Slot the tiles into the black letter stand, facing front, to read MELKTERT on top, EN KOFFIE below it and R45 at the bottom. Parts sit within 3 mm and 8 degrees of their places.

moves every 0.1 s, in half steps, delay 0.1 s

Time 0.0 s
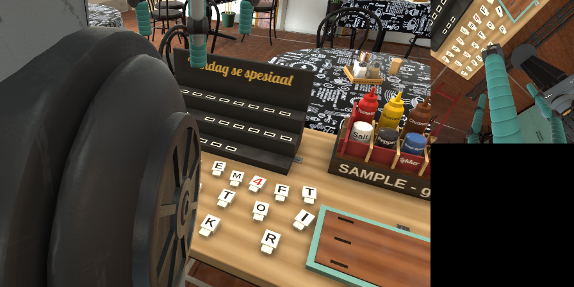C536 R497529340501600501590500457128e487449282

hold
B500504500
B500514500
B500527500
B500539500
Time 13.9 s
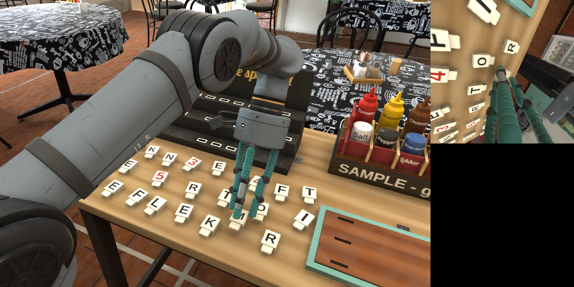C536 R515614359482591463558479421035e493527344

R444438583542500481500
R440440595542500481500
R441444601542500481500e405434477
R442450606544500479500
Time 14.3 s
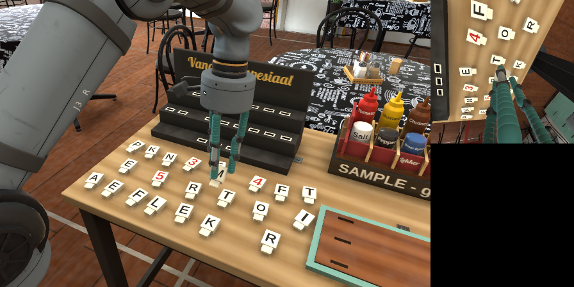C536 R503601380497600494556497418035e473508339

R440454607544500479500
R441456611542498481500
R443458614542498479500
R447462614544500479500
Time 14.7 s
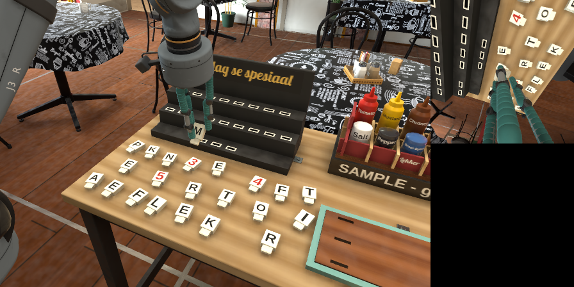C536 R490592404512596525558514420035e455500337

R446464618546500480500
R452468619544500479500
R457474624544500479500
R468480622543498477500
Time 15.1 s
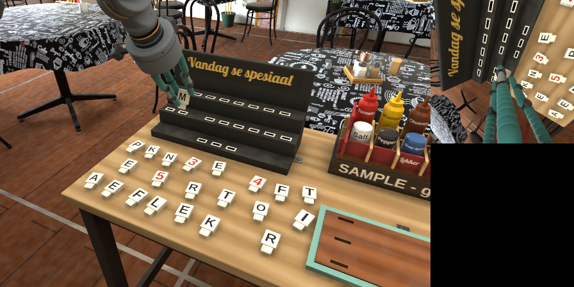C536 R479584430526580555561531427035e441502340

R476488613542498479500
R489500596538500482500
R503512572531500485500
R512516547521500487500
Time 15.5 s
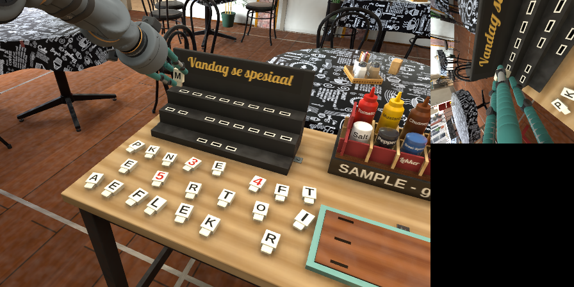C536 R476584451533559574566541437035e432518346

R514516525514500492500
R510514510
R506514501
R502510500
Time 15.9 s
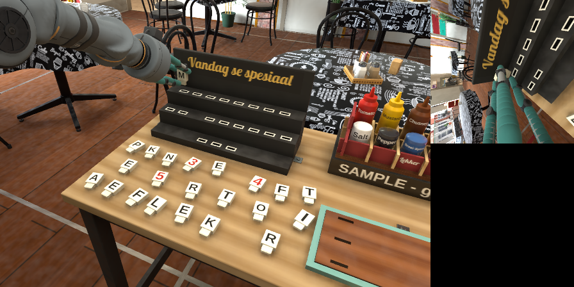C536 R478586455535553577567543440035e431527346

R502506500500502498500
hold
hold
hold
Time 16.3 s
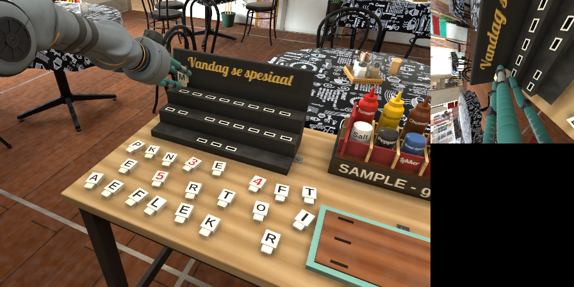C536 R478587455536553577567542439035e430529346

hold
R500512498498500500500
R503524496496500497500
R502526498
R502522498
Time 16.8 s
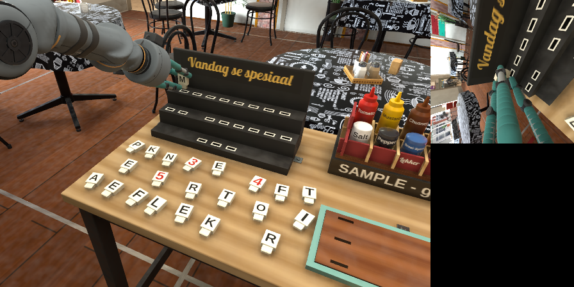C536 R478591454537554576568541439035e430532347

R500518500
R502520498
R502512500
hold
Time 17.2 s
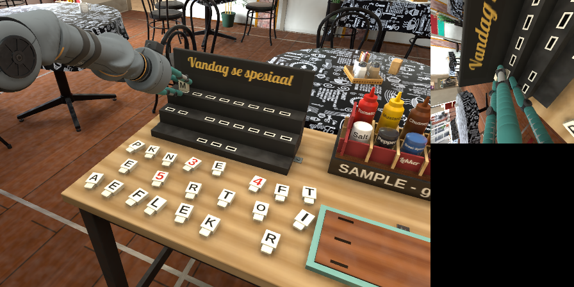C536 R478594454537554576568541439035e430536347

hold
R500502498498500500510
R500502498500500500504
R500500498498500500500
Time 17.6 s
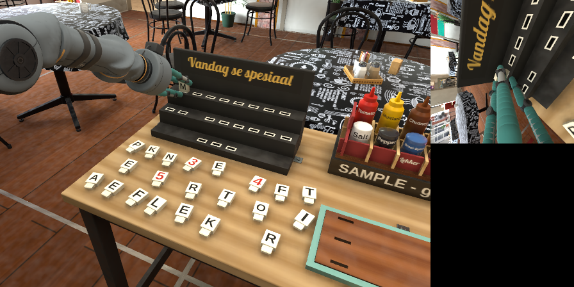C536 R478594454536554576568541439035e430536347

R499496492493500503500
R495490483487500506509
R493484462476500508500
R492480442465498512500
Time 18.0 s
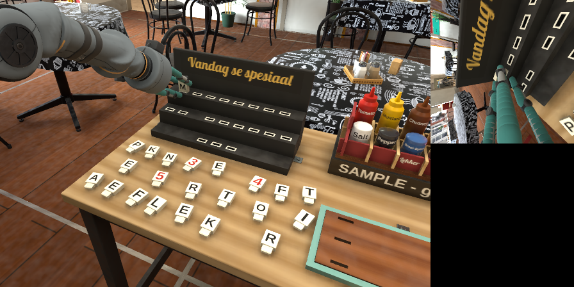C536 R477593452535560572567538436042e432524348

R499488416458498517500e548392490
R505500395454496518500
R503510383454496520500
R508516374454496520500
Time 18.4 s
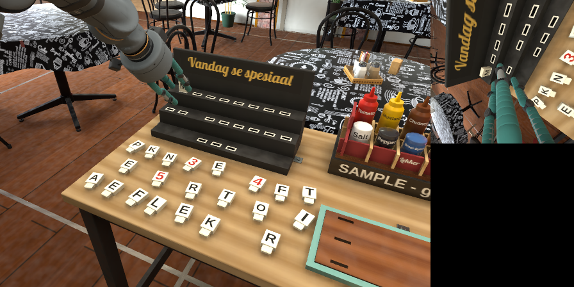C536 R478592432527582551564525427044e441506343

R515524373454496520500
R517528373454496520500
R518532375454498520500
R520534378454498520500
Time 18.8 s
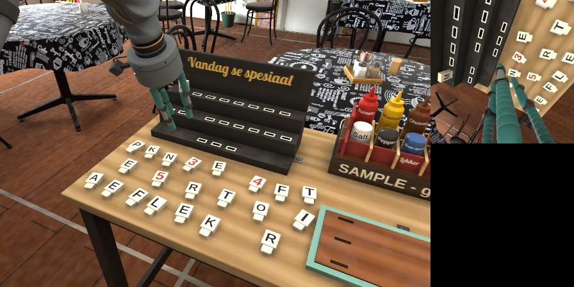C536 R480597405513597522563509423044e451502339

R518536385454498520500
R519536394454498518500
R517536407454496518500
R516536420454496518500
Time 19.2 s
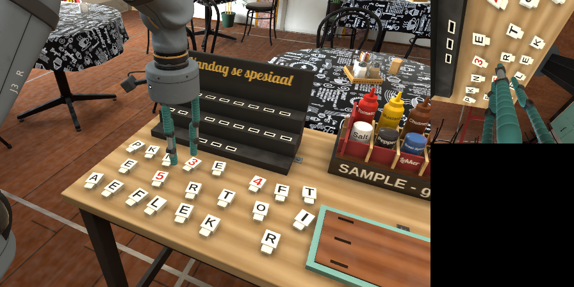C536 R484605380499599489564492424044e462507343

R514534435454498518500
R511534447456498517500
R509532463465498514500
R504530476472498511500
